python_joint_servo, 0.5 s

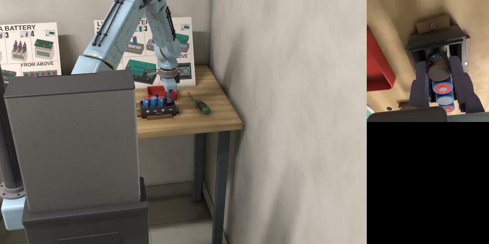R joints 39 46 3 105 -13 33 48, 471 -302 64, 1 0 -100, -100 -2 -1, 25. Torso joints 559. Camera -1031 -73 835, 85 -16 -50, -18 -98 1
arm.servo_j([0.674, 0.810, 0.054, 1.833, -0.221, 0.575, 0.830])
arm.gripper.move(0.025)
torso.move(0.559)

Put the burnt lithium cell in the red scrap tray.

arm.servo_j([0.691, 0.711, 0.078, 1.828, -0.263, 0.698, 0.805])
arm.gripper.move(0.011)
